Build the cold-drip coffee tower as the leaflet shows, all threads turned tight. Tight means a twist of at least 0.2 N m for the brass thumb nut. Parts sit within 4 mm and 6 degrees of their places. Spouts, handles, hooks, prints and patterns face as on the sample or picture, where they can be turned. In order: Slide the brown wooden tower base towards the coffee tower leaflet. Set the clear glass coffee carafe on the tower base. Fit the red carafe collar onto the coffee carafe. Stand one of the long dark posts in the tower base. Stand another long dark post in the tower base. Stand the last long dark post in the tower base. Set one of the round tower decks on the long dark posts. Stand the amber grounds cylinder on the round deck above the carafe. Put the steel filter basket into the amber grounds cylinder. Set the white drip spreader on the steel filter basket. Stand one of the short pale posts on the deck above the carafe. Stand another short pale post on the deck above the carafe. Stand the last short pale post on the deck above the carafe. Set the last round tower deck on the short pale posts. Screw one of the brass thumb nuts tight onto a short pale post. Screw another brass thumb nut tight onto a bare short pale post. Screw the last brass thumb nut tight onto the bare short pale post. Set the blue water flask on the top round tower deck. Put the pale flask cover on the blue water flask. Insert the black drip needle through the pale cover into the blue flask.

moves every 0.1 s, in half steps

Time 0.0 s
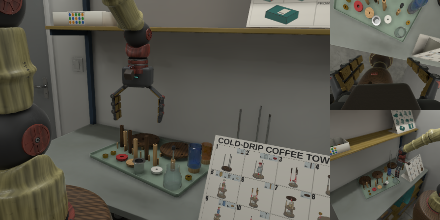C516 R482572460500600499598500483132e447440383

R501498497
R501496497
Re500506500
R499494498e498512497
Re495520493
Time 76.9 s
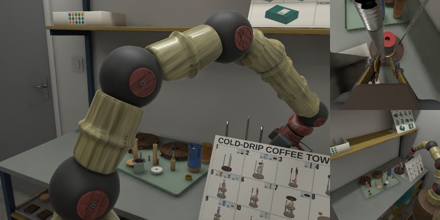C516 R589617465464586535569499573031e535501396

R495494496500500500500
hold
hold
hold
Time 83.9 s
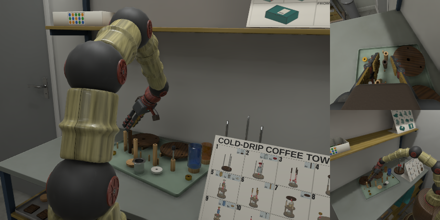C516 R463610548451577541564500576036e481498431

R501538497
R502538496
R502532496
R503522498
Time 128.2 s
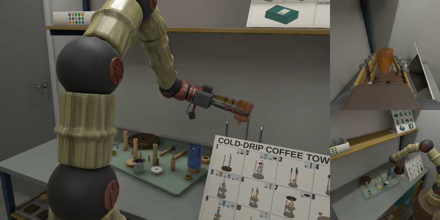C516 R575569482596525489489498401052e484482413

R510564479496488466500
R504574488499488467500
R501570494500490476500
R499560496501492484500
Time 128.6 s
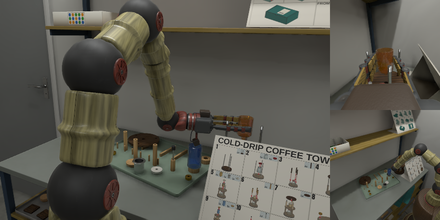C516 R576584480600503497497498400052e488495423

R499540496500496493500
R498524494
R499508496
hold
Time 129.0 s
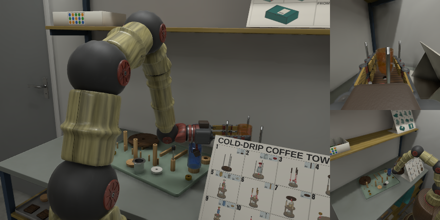C516 R576591479600500499499498400052e490500427

hold
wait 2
R502498499
hold
hold
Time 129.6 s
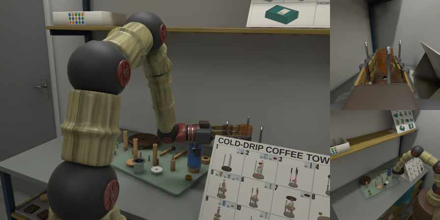C516 R576591479600500499499498400052e490500427

R501496497
hold
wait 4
R499502498
R499510498
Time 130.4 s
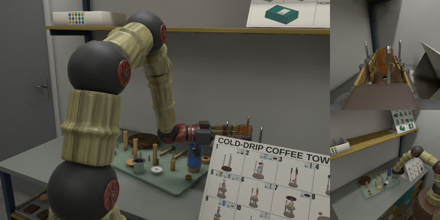C516 R576591479600500499499498400052e490500427

R499512498
R499510498
R498508497
R498510497
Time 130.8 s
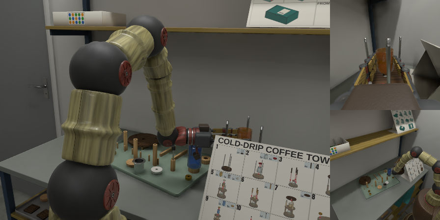C516 R576594479600500499499498400052e490502429

R499512498
R501516497
R501520497
R499518496
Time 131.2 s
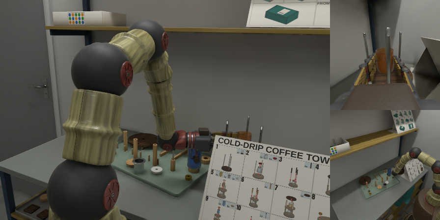C516 R576598479600500499499498400052e491505431

R499510498
R499500498
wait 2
R501500497500500500514
hold
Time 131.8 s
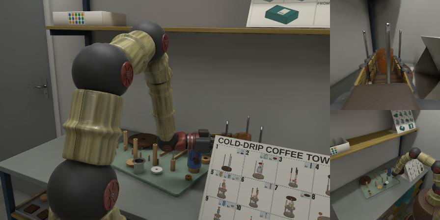C516 R576599479600500499499498400052e491506431

hold
hold
hold
hold
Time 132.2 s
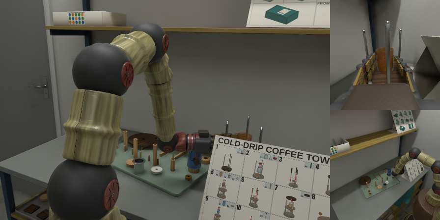C516 R576600479600500499499498400066e491506431

hold
hold
R499496498
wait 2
R489486498500500500507
R477474499
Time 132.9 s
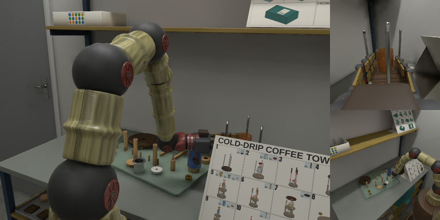C516 R576599479600500499499498400066e491506431

R458456499
R443444498
R429436495501500504500
R421440494501498509500
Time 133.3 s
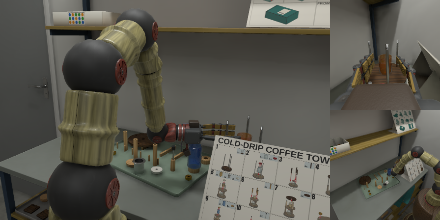C516 R565589479600501500500498400074e483497425

R409452495501496519500
R398468497500496532500
R394482512500494539500
R394498526500492539500
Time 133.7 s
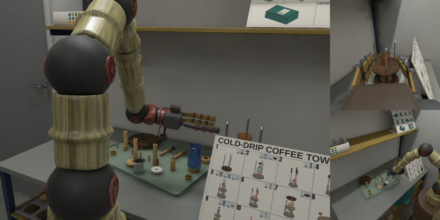C516 R544582479598520503504499400073e472484412

R400512542498492540500
R404522551498494543500
R406526554498492543500
R405530553498492543500
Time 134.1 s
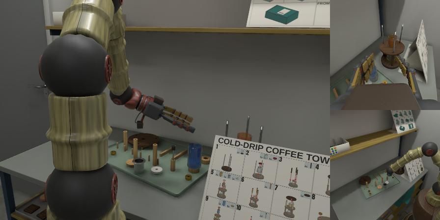C516 R524586489588547508509499400074e466479408

R405532548497492541500
R403536542497492541500
R403540535497490541500
R402544526495490542500
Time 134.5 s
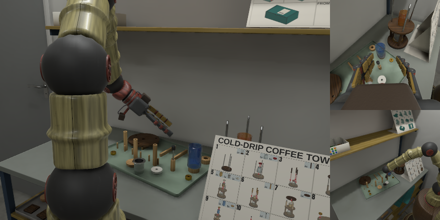C516 R503593498571569510515499401074e462478409

R403550521495492542500
R406558516495492542500
R420568511494492541500
R436574505493492536500
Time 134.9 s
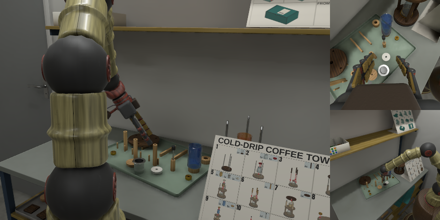C516 R484606501549587510521499402074e461479412

R460572501496494527500
R480564499497496517500
R492544498
R498528497501500504500
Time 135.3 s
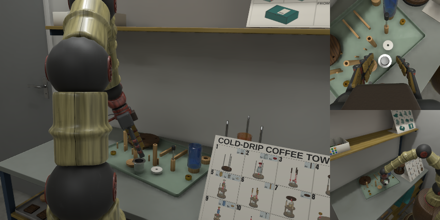C516 R478619502538592508523499403074e461483418

hold
R502500496
R502496499
hold
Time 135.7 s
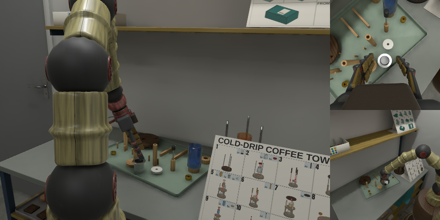C516 R478621501537593509523500403073e461484418

hold
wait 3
R503496498
hold
hold
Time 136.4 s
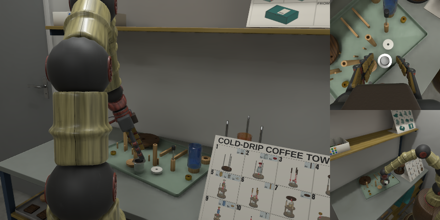C516 R478621502537593509523500403074e461484418

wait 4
R501506497
R502514499
R502524499
R502526499
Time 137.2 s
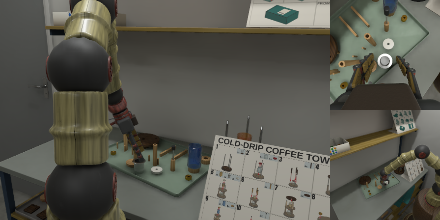C516 R478624502537593509523500403074e461485420

R501522497
R501512497
hold
hold
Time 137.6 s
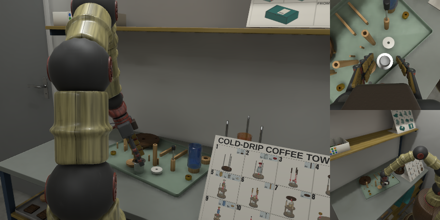C516 R478628502537593509523500403074e461487422

hold
R502498499500500500474
hold
hold
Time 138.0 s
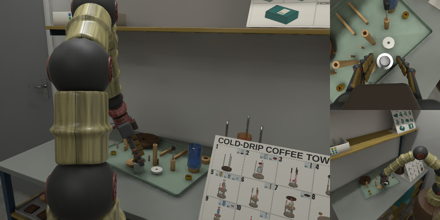C516 R478628502537593509523500403073e461487422

Re499494513
hold
R502496496
hold
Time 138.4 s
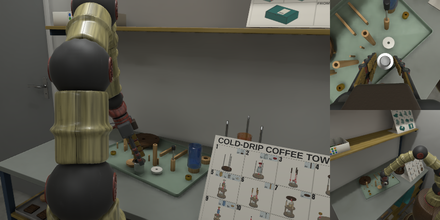C516 R478627502537593509523500403055e461487422

hold
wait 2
R502484499500500500490
R503472498
R509460496
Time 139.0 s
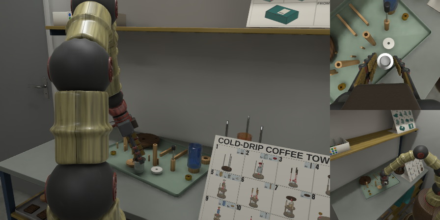C516 R478625502537593509523500403054e461485421

R520456491
R541440486
R561426480
R576416477
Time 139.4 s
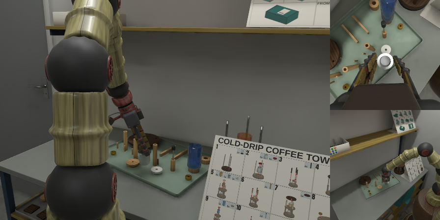C516 R486614500536593509523500403054e465480413

R581414473498500501500
R581416473
R581416473
R580416475500500500500
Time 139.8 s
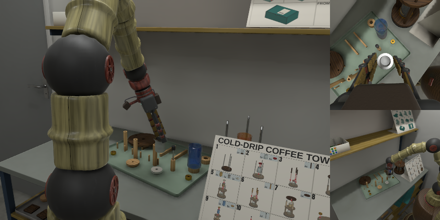C516 R503597495535593509524500403054e471472401

R580416472
R580414472
R581414469499500498500
R579414470
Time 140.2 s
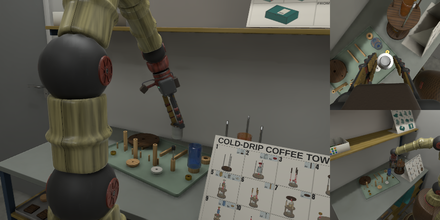C516 R519579490535593509524501403054e474468390

R578416468
R577414467499500498500
R578414466
R581420466
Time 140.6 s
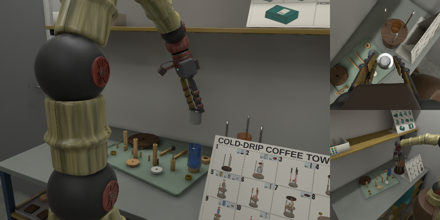C516 R535562483535593509524500403054e476465382

R587428467499500498500
R597444475
R607464483
R611492492501500497500
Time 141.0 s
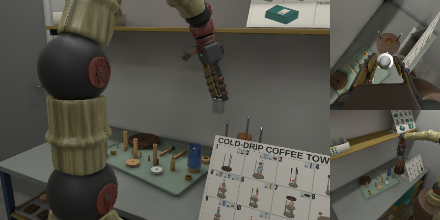C516 R555551478534594509525500403054e480464382

R610518497499498496500
R593542502
R570560503
R543564502
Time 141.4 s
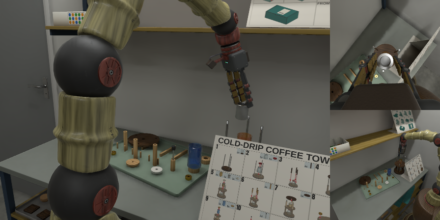C516 R576559479535593508525499403054e490468390

R520558501
R503542501
R497526499
R497510499
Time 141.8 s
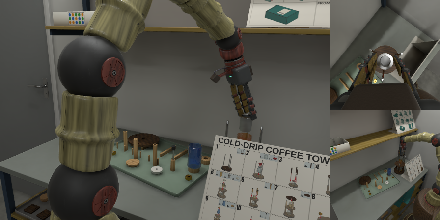C516 R579569479536593509525499403054e493470393

hold
hold
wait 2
R496496498
R494496499
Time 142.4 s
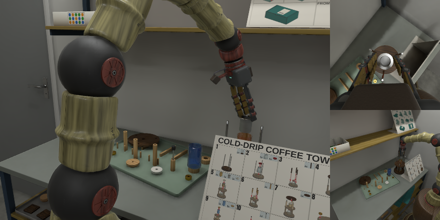C516 R579569479536593509526499403054e493470393

R492496498
hold
R496496498
hold
hold
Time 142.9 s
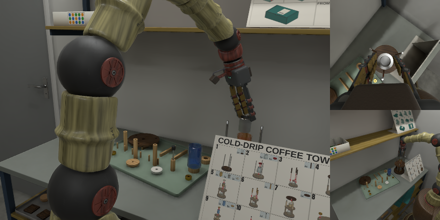C516 R578569479536593509526499403054e492470393

hold
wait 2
R499502498
R501508497
R501510497
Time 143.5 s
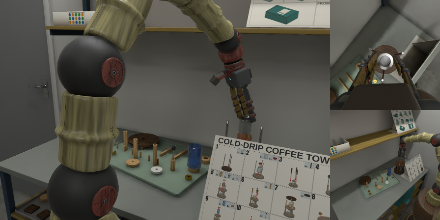C516 R578571479536593509526499403054e493471393

R501506497
R499506498
R499508498
R497508499
